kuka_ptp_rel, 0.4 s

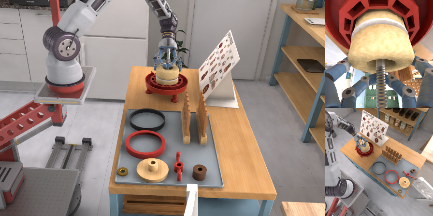R joints -37 42 100 -35 70 59, 692 178 154, 1 -67 -74, 100 0 1, 105, tips 18 -56 146, 18 64 146, -18 4 138, -18 -6 139. Torso joints 503. Base. Camera 645 -1349 859, 2 85 -53, 100 1 5

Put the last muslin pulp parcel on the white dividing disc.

PTP_REL {A1 0.03, A2 -0.07, A3 0.04, A4 -0.01, A5 0.01, A6 -0.03}
GRIP(114.8)
SET_thumb({thumb_x 0.1, thumb_y -51.7, thumb_z 6.9})
SET_index({index_x 0.0, index_y 74.6, index_z 14.1})
SET_middle({middle_x 0.0, middle_y 24.8, middle_z 11.4})
SET_ring({ring_x 0.0, ring_y -25.6, ring_z 12.5})
